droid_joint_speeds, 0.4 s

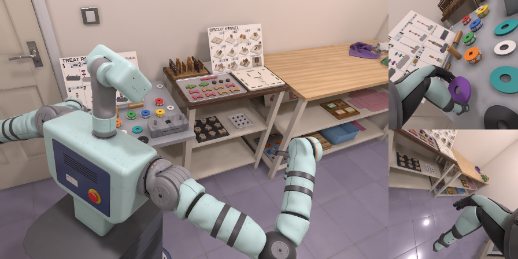R joints -9 84 41 109 110 -90 39, 429 -498 268, 0 0 -100, 100 0 0, 81, tips 13 -10 103, 18 89 104, 3 90 105. L joints -26 59 19 131 56 -74 66, 340 455 51, 0 1 -100, -94 -35 -1, 61, tips 13 -3 104, 20 -77 105, 6 -77 105. Torso joints 188. Base. Camera -288 -478 942, 67 35 -65, 52 -85 8

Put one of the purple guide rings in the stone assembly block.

[0.00, 0.00, 0.01, 0.00, 0.00, 0.00, 0.00, 0.00, 0.000, 0.000, 0.000, 0.000, 0.000, 0.000, 0.000, 0.000, 0.000, 0.68, 0.31, -0.49, -0.03, 0.25, -0.08, -0.09, 0.28, 0.000, 0.004, 0.000, 0.000, 0.000, 0.000, 0.000, 0.000, 0.000, 0.000, 0.000, 0.000, 0.000]
